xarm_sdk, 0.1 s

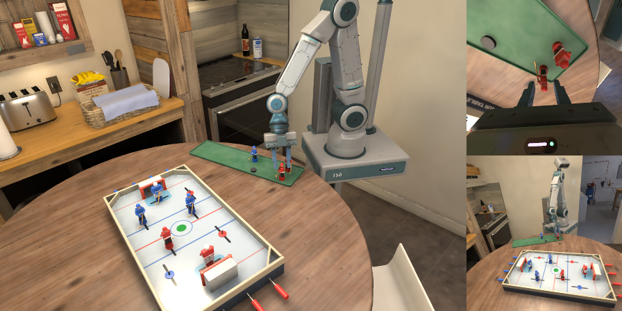R 198 -291 1028, 34 -1 -94, 2 100 0, 38. Base. Camera 1148 -494 1677, -85 3 -52, 8 99 -8
arm.set_servo_cartesian([198.1, -291.5, 1028.0, -179.9, 19.9, 178.9])
arm.set_gripper_position(291)
base.move(0.0, 0.0, 0.0)

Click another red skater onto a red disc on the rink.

arm.set_servo_cartesian([198.2, -291.6, 1020.4, -179.7, 19.9, 178.5])
